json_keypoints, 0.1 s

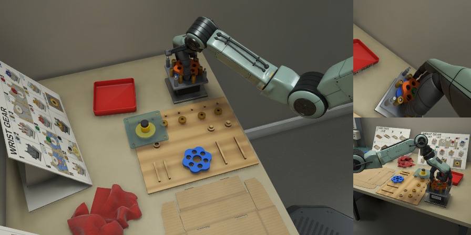R 747 -80 933, 0 0 -100, 74 -67 0, 53, tips 19 7 149, 19 106 150, 8 53 78, -13 49 71. Base. Camera 263 716 1786, 34 -53 -77, -85 -52 -2
{"arm": {"points": [746.6, -80.6, 1053.0, 719.8, -55.9, 933.0, 773.9, -104.6, 933.0], "thumb": [19.5, 7.5, 148.8], "index": [19.1, 106.1, 150.0], "middle": [8.0, 52.6, 78.3], "ring": [-13.3, 49.4, 70.5]}, "base": [0.0, 0.0, 0.000]}

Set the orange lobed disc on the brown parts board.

{"arm": {"points": [746.6, -80.6, 1061.6, 725.5, -60.9, 941.6, 768.4, -99.6, 941.6], "thumb": [21.2, 41.0, 144.7], "index": [22.2, 72.7, 147.0], "middle": [8.0, 53.1, 77.4], "ring": [-13.3, 49.8, 68.5]}, "base": [0.1, 0.0, 0.000]}
